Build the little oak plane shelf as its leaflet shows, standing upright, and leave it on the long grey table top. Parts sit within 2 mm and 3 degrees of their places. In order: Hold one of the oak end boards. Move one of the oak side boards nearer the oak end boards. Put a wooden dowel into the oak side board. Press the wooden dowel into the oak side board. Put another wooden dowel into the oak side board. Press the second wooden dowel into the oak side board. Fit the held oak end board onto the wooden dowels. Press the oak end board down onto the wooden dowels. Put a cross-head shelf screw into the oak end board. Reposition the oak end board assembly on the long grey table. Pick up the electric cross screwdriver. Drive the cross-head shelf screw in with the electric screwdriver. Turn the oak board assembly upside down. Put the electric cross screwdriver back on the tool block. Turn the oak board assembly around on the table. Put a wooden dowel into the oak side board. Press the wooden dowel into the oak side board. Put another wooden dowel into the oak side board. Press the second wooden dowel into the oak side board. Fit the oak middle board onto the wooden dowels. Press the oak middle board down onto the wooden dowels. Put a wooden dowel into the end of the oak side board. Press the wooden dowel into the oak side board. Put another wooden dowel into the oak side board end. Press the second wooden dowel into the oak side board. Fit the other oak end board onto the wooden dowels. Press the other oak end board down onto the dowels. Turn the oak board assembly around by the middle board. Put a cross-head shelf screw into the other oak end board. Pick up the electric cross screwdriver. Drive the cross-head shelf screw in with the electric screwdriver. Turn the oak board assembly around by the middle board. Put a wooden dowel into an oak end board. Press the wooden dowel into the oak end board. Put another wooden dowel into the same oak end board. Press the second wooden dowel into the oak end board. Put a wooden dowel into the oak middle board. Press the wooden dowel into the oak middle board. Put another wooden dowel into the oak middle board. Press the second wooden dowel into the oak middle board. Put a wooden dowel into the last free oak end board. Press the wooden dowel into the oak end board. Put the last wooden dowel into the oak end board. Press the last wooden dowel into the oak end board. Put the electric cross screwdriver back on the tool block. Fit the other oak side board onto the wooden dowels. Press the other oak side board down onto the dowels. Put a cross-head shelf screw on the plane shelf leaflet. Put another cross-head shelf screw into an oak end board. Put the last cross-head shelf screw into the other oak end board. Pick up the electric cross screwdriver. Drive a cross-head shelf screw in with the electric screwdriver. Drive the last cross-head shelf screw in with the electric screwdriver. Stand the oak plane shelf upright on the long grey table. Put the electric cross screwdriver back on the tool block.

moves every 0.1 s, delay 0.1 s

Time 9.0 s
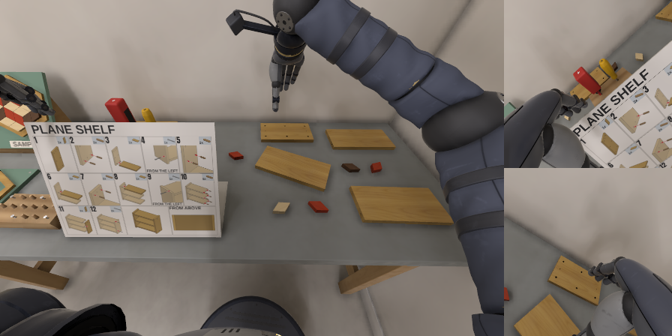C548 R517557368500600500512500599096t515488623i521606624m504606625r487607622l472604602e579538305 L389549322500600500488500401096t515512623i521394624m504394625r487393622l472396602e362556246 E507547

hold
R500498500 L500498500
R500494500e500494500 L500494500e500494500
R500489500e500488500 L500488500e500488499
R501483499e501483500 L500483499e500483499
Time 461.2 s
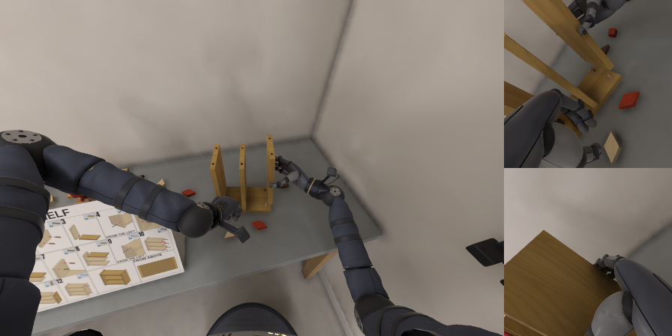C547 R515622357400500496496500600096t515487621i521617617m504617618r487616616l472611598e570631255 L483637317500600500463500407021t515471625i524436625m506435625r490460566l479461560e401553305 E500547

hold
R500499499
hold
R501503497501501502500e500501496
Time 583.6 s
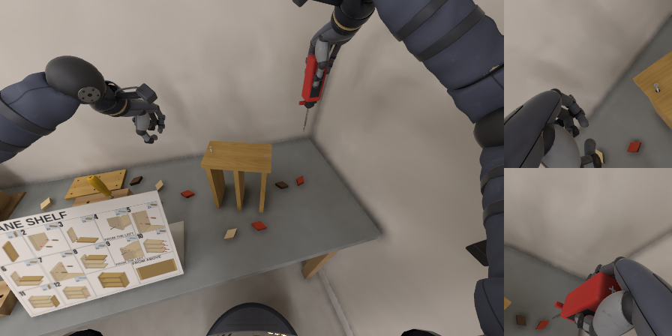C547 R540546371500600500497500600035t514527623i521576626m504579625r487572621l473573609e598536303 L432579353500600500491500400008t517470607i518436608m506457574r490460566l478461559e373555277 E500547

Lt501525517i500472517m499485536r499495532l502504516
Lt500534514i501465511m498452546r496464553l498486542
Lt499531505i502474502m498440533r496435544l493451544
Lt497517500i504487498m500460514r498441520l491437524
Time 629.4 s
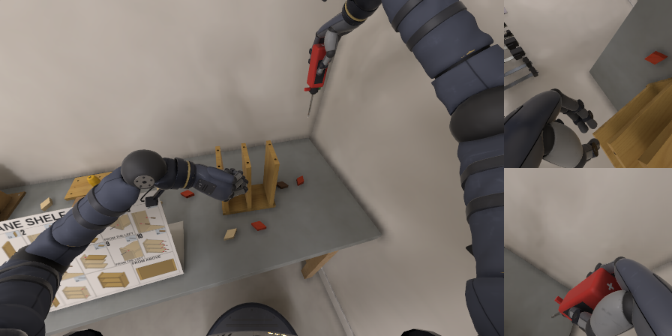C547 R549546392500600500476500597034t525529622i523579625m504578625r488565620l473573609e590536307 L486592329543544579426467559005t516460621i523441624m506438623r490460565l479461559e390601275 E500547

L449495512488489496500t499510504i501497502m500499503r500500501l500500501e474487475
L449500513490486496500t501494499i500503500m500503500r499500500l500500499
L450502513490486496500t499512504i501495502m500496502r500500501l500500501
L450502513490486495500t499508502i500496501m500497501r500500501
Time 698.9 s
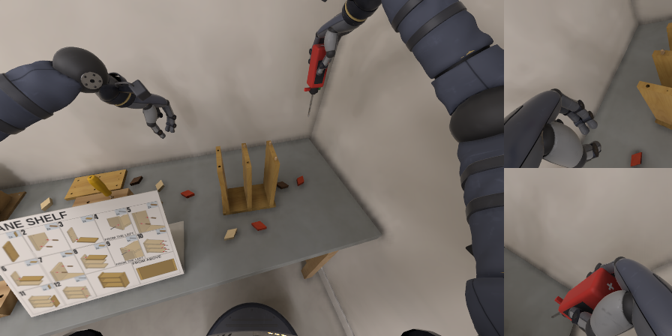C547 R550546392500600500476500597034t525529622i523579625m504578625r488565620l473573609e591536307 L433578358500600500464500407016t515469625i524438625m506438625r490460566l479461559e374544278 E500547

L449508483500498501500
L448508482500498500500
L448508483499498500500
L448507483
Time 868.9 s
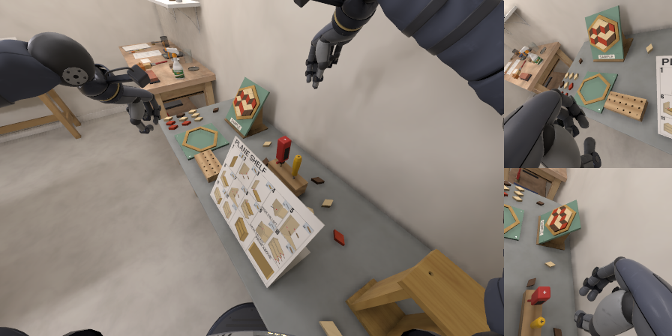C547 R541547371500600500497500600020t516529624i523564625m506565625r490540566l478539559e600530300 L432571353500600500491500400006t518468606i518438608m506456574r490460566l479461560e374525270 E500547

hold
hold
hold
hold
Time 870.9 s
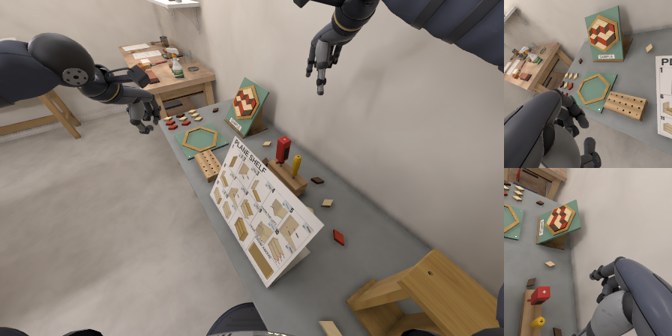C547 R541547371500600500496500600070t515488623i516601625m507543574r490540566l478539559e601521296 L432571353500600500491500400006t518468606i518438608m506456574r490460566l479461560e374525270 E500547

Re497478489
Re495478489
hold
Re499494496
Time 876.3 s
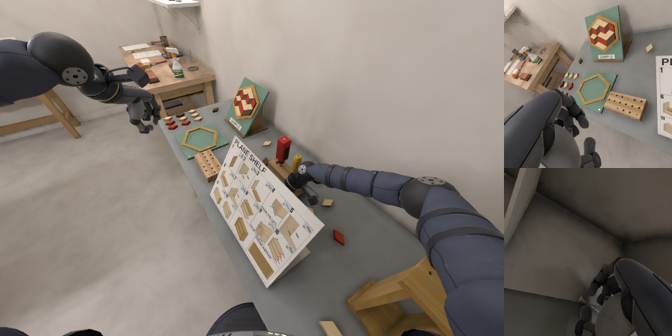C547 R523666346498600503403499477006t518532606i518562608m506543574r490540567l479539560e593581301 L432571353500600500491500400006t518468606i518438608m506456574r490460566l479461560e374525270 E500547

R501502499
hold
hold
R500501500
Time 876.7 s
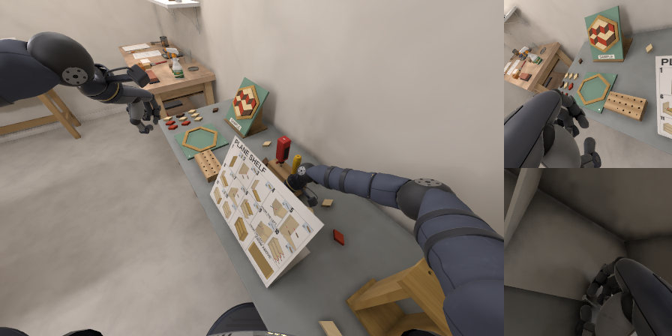C547 R523667346498600503403499477006t518532606i518562608m506543574r490540567l479539560e592582302 L432571353500600500491500400006t518468606i518438608m506456574r490460566l479461560e374525270 E500547

R500502500
hold
hold
Ri499501501
hold
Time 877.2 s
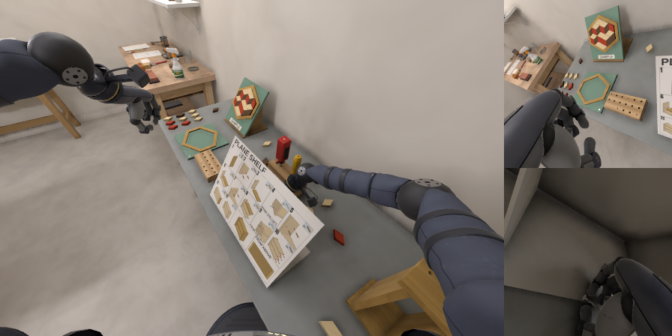C547 R523667346498600503403499477006t518532606i518562607m506543574r490540567l479539560e592582302 L432571353500600500491500400006t518468606i518438608m506456574r490460566l479461560e374525270 E500547

Rt500504500i500497501
Rt500505500i500496501
hold
Ri501495500
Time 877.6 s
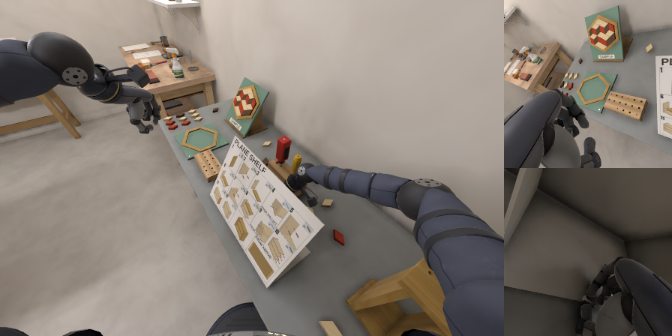C547 R523667346498600503403498477002t518535606i518560608m506543574r490540567l479539560e592582302 L432571353500600500491500400006t518468606i518438608m506456574r490460566l479461560e374525270 E500547

Rt500501500i501495500
Rt500501500
Rt500502500i500496501
Rt500502500i500496501
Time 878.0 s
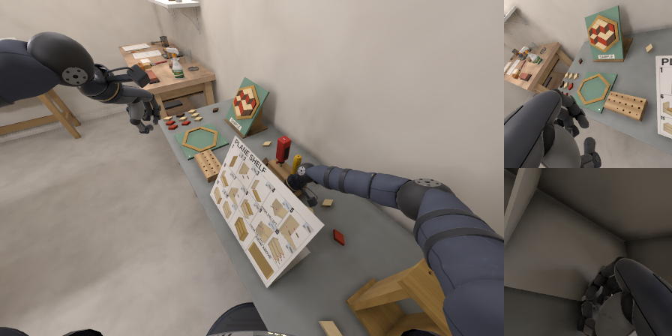C547 R523667346498600503403498477000t518537606i519555607m506543574r490540567l479539560e592582302 L432571353500600500491500400006t518468606i518438608m506456574r490460566l479461560e374525270 E500547

Rt500504500
Rt500499500i500499500
Rt500502498i500498498r500500499l500500499
Rt501503497i501496497m501500497r500500497l501500497
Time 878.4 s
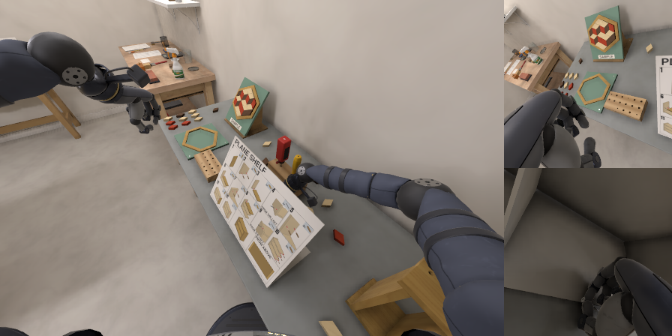C547 R523667346498600503403498477000t518539607i519553608m506543574r490540567l479539560e593582302 L432571353500600500491500400006t518468606i518438608m506456574r490460566l479461560e374525270 E500547

Ri501497498
Rm500500497r500500497l501500497
Rt500503499m500500497r500500497l500500498
Rm500500497r500500497l500500498
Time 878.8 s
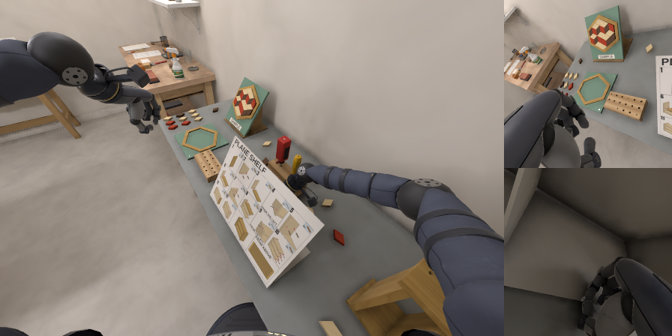C547 R523667346498600503403499477000t518539606i520553607m507543571r490540563l479539557e592582302 L432571353500600500491500400006t518468606i518438608m506456574r490460566l479461560e374525270 E500547

Rm500500497r500500497l500500498
hold
Rm500500497r500501498l500501498
hold
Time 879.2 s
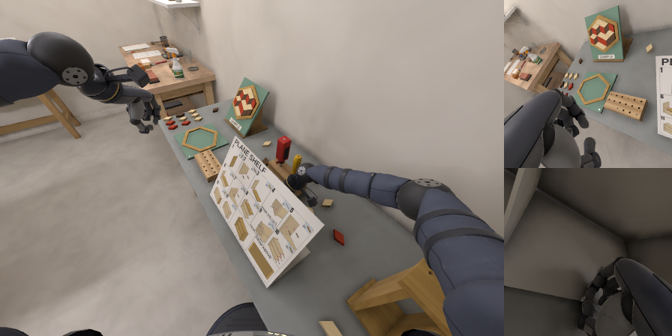C547 R523667346498600503403499477000t518539606i520553607m506543567r490540560l479539554e592582302 L432571353500600500491500400006t518468606i518438608m506456574r490460566l479461560e374525270 E500547

hold
Rm500501499r499501499l500501499
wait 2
R501501500
R501499500
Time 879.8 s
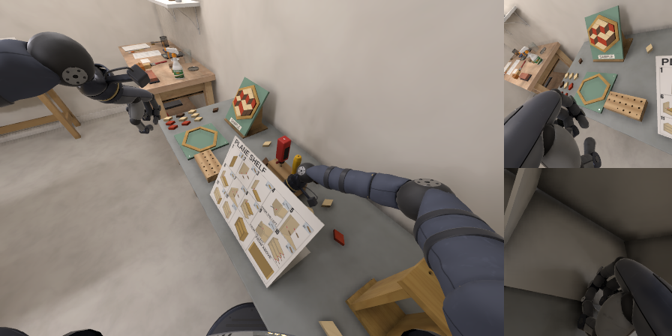C547 R523667346498600503403499477000t518539606i520553607m506544564r490541558l478541552e592582302 L432571353500600500491500400006t518468606i518438608m506456574r490460566l479461560e374525270 E500547

R501496500
R500493500
R500490500e502490503
R500490500e501490504
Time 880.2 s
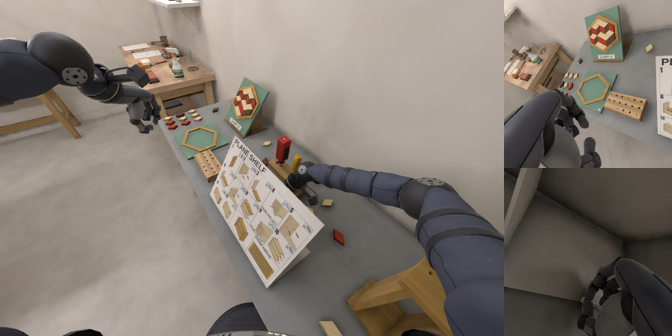C547 R523665346498600503403499477000t518539606i520553607m506544564r490541558l478541552e593581301 L432571353500600500491500400006t518468606i518438608m506456574r490460566l479461560e374525270 E500547

R500494500500499500500e500496502
Re500501500
hold
hold
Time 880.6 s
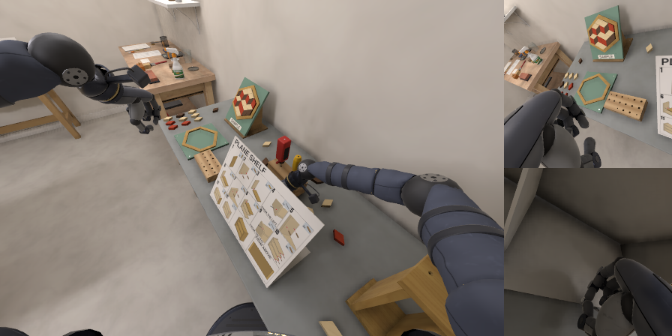C547 R523663346498600503403499476000t518539606i520553607m506544564r490541558l478541552e594579302 L432571353500600500491500400006t518468606i518438608m506456574r490460566l479461560e374525270 E500547

R507500496499505500500
R514501491499510499500
R521501488499513499500
R524500487499514500500
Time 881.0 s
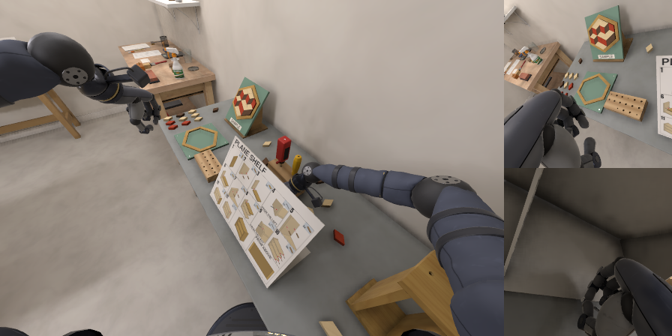C547 R527664343499600502401499486000t518539606i520553607m506544564r490541558l478541552e598578300 L432571353500600500491500400006t518468606i518438608m506456574r490460566l479461560e374525270 E500547

R524500487499514500500
R521501488498514500500
R515504491499510500500e514493490
R509507494499506499500
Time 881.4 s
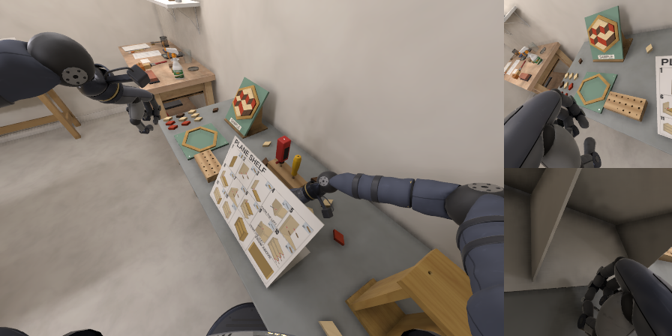C547 R537664338499600500400499507000t518539606i520553607m506544564r490541558l478541552e609575293 L432571353500600500491500400006t518468606i518438608m506456574r490460566l479461560e374525270 E500547

R504509497
R502510499500501500500
R500506500
hold
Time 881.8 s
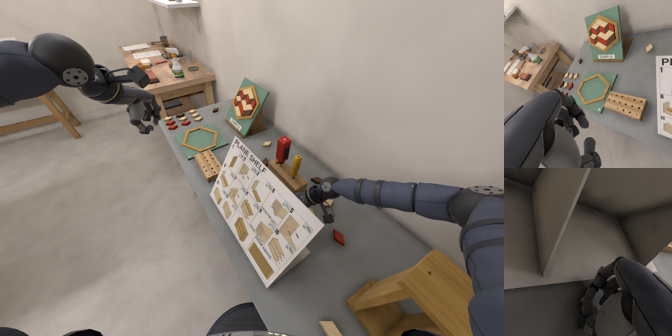C547 R539668337500600500401500511000t518539606i520553607m506544564r490541558l478541552e610576291 L432572353500600500491500400006t518468606i518438608m506456574r490460566l479461560e374525270 E500547

hold
hold
Rt500501499i500498499
Rt499500500i500499500
Rt500498500i500502500
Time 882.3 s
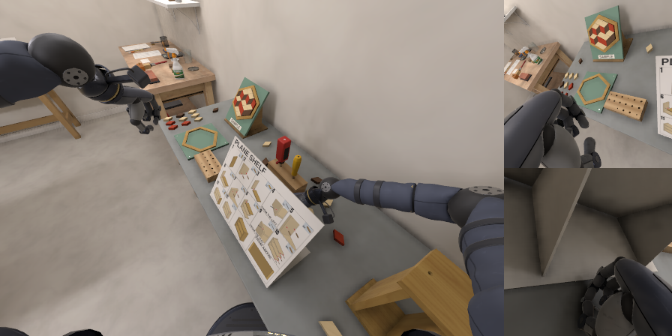C547 R539668337500600500401500511000t518539606i520553607m506544564r490541558l478541552e610576292 L432572353500600500491500400006t518468606i518438608m506456574r490460566l479461560e374525270 E500547

Rt500497500i500503500
Rt501496500i500505500
Rt500495500i499507500m500499504r500500502l500499502
Ri499506500m500500506r501498503l500499504
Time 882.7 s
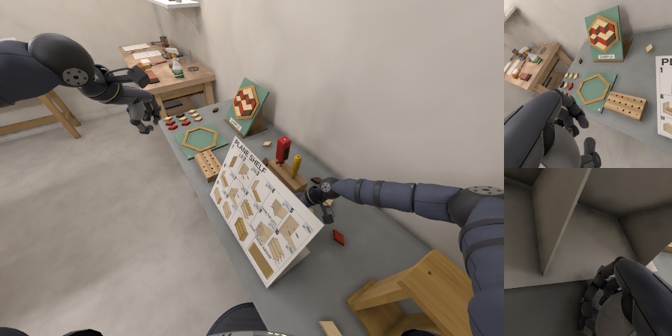C547 R539668337500600500401500511000t518536606i519556607m506544564r490541558l478541552e610576292 L432572353500600500491500400006t518468606i518438608m506456574r490460566l479461560e374525270 E500547

Ri499504500m500500506r501497504l500499503
Rm500500505r500498503
Rt500499500m500500504r500500502l500500502
Rr500500502
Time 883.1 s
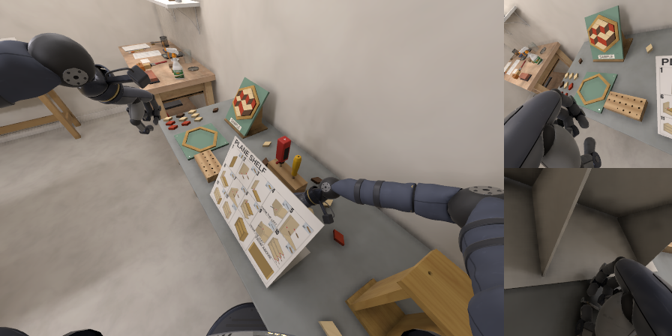C547 R539668337500600500401500511005t518532606i518562608m506543571r490539562l478540555e610576292 L432572353500600500491500400006t518468606i518438608m506456574r490460566l479461560e374525270 E500547

Rr500500502
Rr500501503l501499503
hold
Rr500501501l501500501
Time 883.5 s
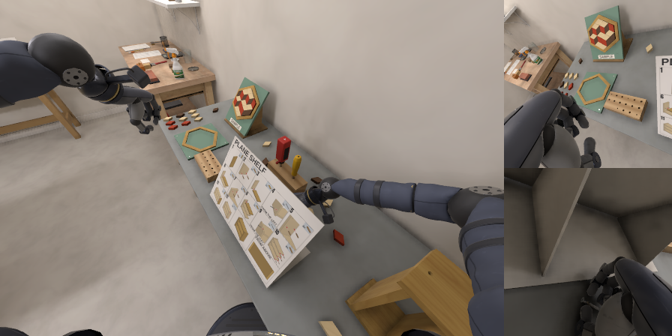C547 R539668337500600500401500511006t518532606i518562608m506544574r490539565l478539559e610576292 L432572353500600500491500400006t518468606i518438608m506456574r490460566l479461560e374525270 E500547

R501500502500499500500
R501500507500496500500
R501500510500494500500
R501500511500494500500l500500501
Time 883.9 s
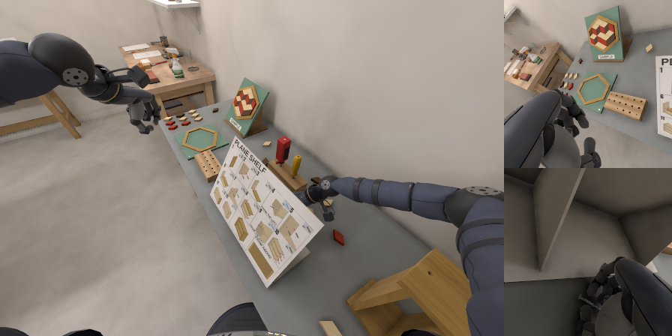C547 R539668339500600500400500507006t518532606i518562608m506544574r490540566l479540559e609577292 L432571353500600500491500400006t518468606i518438608m506456574r490460566l479461560e374525270 E500547

R501501509500496500500
R500501504500498500500
R500501500
R500501500i499500501
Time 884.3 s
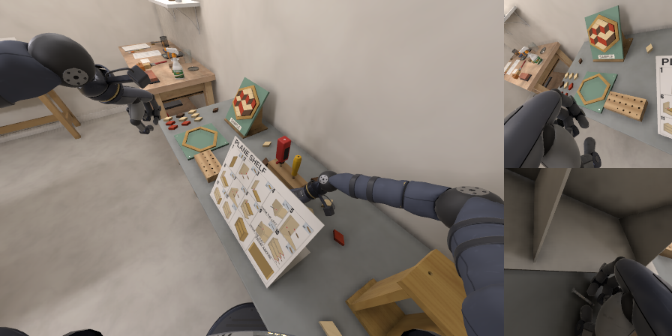C547 R539668342500600500400500502006t518532606i518562607m506544574r490540566l479540560e607579293 L432572353500600500491500400006t518468606i518438608m506456574r490460566l479461560e374525270 E500547

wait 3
R500502500
Ri500501501
R501503500i499502501
hold
hold
Rt500504501i500498502
Ri500496501
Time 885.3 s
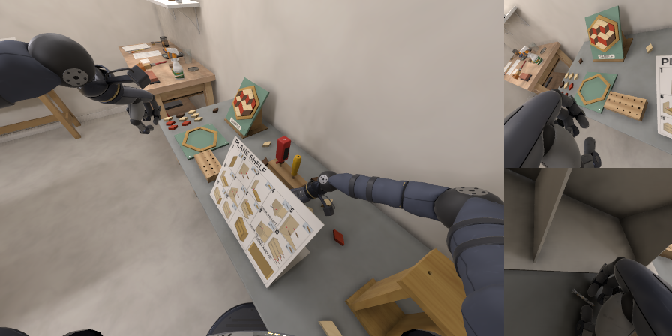C547 R539668342500600500400500502006t518532606i518562607m506544574r490540566l479540560e606579294 L432572353500600500491500400006t518468606i518438608m506456574r490460566l479461560e374525270 E500547

hold
Rt500502500i501495500
Rt500502500i501495501
hold
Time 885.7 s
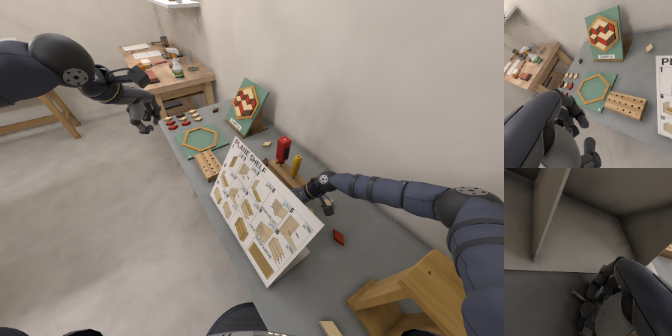C547 R539668342500600500400500502000t518536606i518558607m506544574r490540566l479540560e607579294 L432572353500600500491500400006t518468606i518438608m506456574r490460566l479461560e374525270 E500547

Rt500497500i500496500
Rt500499500i500499500
Rt500502499i500498499m500500499r500500499l500500498
Rt500504498i500498499m500500497r500500497
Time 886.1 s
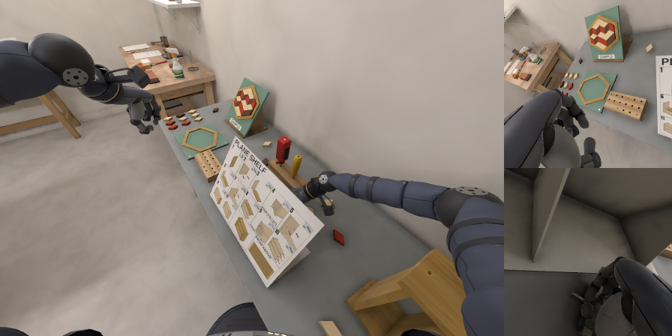C547 R539668342500600500400500502000t518536606i519553607m506544574r490540566l479540560e607579294 L432572353500600500491500400006t518468606i518438608m506456574r490460566l479461560e374525270 E500547

Ri500497499l501500497
Rm500500497r500500497
Rm500500497r500500497l501500498
Rm500500497r500500497l500500498
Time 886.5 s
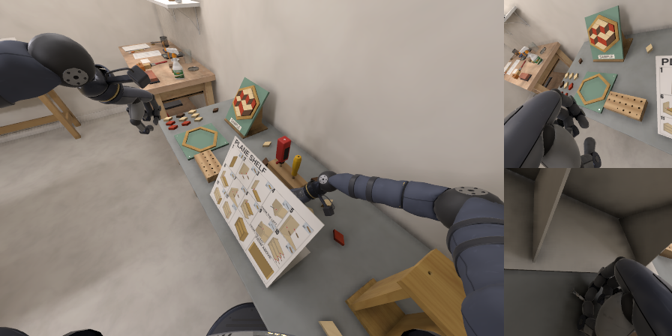C547 R539669342500600500400500502000t518538605i519553606m507544571r490540563l479540557e606579294 L432572353500600500491500400006t518468606i518438608m506456574r490460566l479461560e374525270 E500547

Rm500500497r500500497l500500498
Rm500500497l500500498
Rm500500497r500501498l500501498
Rm500501498
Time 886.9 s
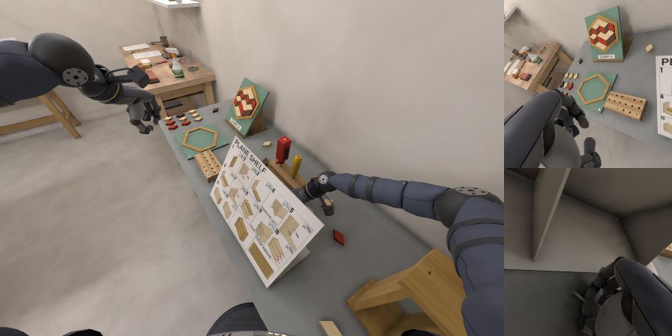C547 R539669342500600500400500502000t518538605i519553606m507544567r491540559l479540554e606579294 L432572353500600500491500400006t518468606i518438608m506456574r490460566l479461560e374525270 E500547

Rl500501499
Rr499501499l500501499
hold
Rr499502499
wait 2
R501500499
R501498499
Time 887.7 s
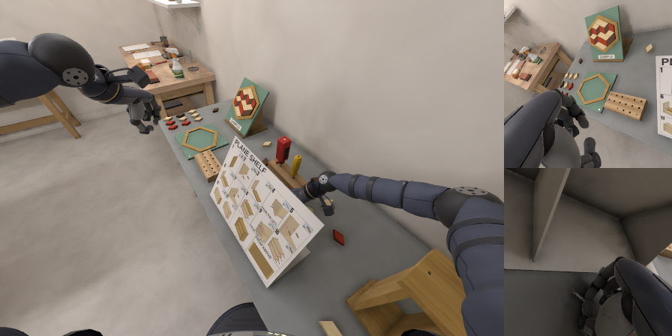C547 R539669342500600500400500502000t518538605i519553606m507545565r490542557l478542552e606579294 L432572353500600500491500400006t518468606i518438608m506456574r490460566l479461560e374525270 E500547

R501495500t500503499i500497499
R500491500
R500490500
R500491500
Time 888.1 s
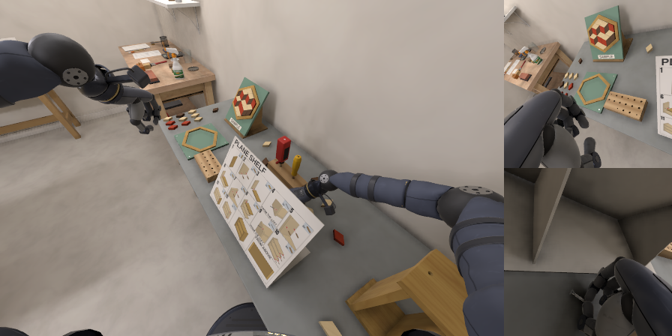C547 R539666342500600500400500502000t518538606i519552607m507545565r490542557l478542552e607578293 L432572353500600500491500400006t518468606i518438608m506456574r490460566l479461560e374525270 E500547

R500491500i501497498
R500491500
hold
R500498500
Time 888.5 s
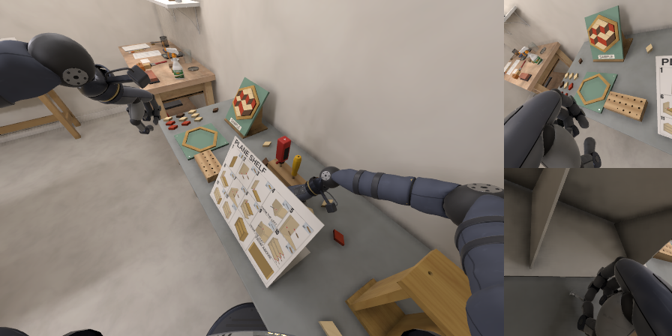C547 R539662342500600500400500502000t518538606i519552607m507545565r490542557l478542552e609575293 L432572353500600500491500400006t518468606i518438608m506456574r490460566l479461560e374525270 E500547

hold
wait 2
Lt500503505i499495506m499500504
Lt500515514i498482515m499498520
Lt499530518i502468517m498478542
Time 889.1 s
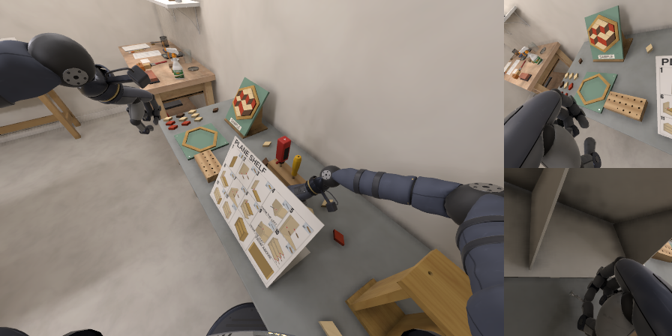C547 R539662342500600500400500502000t518538606i520552607m507545565r490542557l478542552e609575293 L432572353500600500491500400007t518469607i518437609m506457575r490460566l479461560e374525270 E500547

Lt500536512i503465509m498445544
Lt498528503i505480502m501446527
Lt498515498i505489498m502461507
Li504496499m502483500
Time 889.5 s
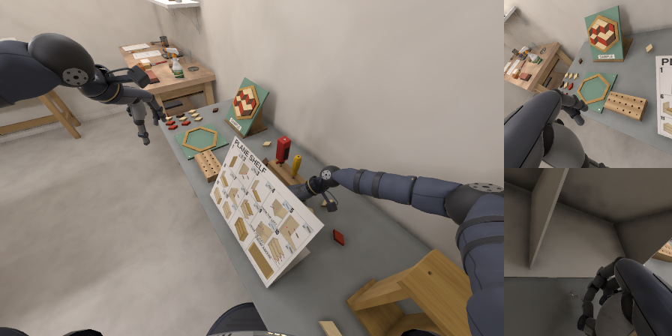C547 R539662342500600500400500502000t518538606i520552607m507545565r490542557l478542552e609575293 L432572353500600500491500400087t517507625i520398625m504410626r490460566l479461560e374525270 E500547

hold
R501497499 Lt500497501i501505501m500505500
R505484497500503500500e509486497 Lt500489501i500512501m500512499
R510468494500506500500e519473491 Li500513501m500511500
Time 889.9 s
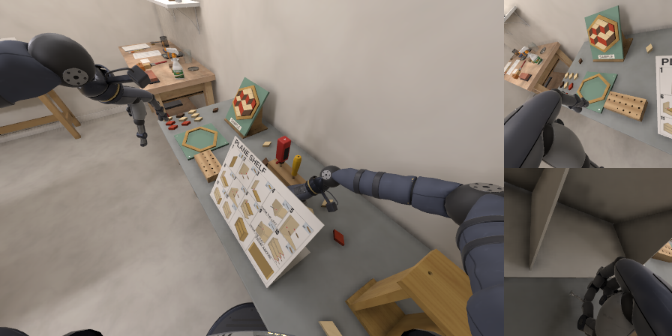C547 R539662341500600500400500502000t518538606i520552607m507545565r490542557l478542552e609575293 L432572353500600500491500400096t515511623i524396625m506395626r490460566l479461560e374525270 E500547

R514456492500508500500 Lt499488500i500511500m500512500
R516452491499510500500 Lt499489500i500511500m500512500
R516453493498513502500 Lt500488500i500510500m500512500
R514458496496515504500 L503500500t500488500i500511500m500512500
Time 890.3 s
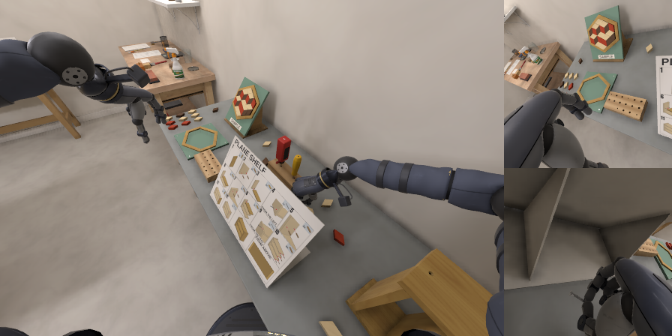C547 R545644339500600500401500514000t518538606i520552607m507545565r490543557l478542552e619562286 L432571353500600500491500400069t515496624i524412626m506412625r490460566l479461560e374525270 E500547

R511470500495515506500e514487482 L516499499500500496500t500489500i500511500m500512500
R508481504494516507500e510492486 L531498498500500492500t500490500i500512500m500512500
R507487505494516508500e507498489 L543498497499500490500t500490500i500513500m500512500
R507488505494515508500e507498489 L549498497499500489500t500490500i500506500m500507500
